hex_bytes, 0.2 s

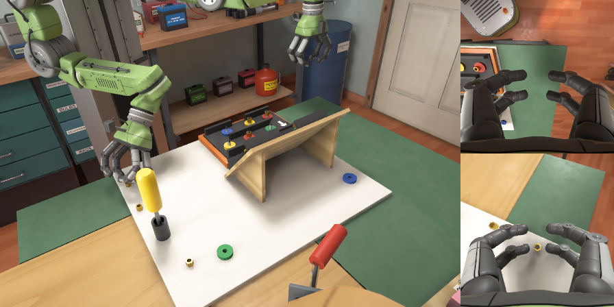R -309 489 590, -37 74 -56, -83 0 55, 25, tips 18 -20 131, 18 21 131, -18 21 131, -18 -21 131. L 220 373 970, 0 100 0, 86 0 51, 30, tips 18 23 131, 18 -23 131, -18 -22 130, -18 23 131. Base. Camera 529, -4 59 81, 100 7 0

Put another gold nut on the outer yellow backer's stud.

7CA80A8687CE801833DF680083D7FC8007C08018007BE7FE800841801800800800800800800C37800800800800800800800800800800800800800800800
